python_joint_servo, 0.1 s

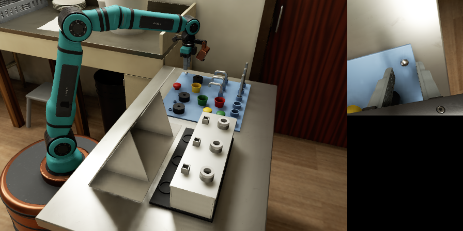R joints -45 11 90 0 78 48, 567 499 58, 0 0 -100, 6 100 0, 34. Base. Camera 913 -887 748, -23 78 -58, 95 31 3
arm.servo_j([-0.779, 0.199, 1.579, -0.001, 1.360, 0.836])
arm.gripper.move(0.034)
base.move(0.000, 0.000, 0.000)

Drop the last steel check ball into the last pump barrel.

arm.servo_j([-0.779, 0.200, 1.587, -0.001, 1.352, 0.836])
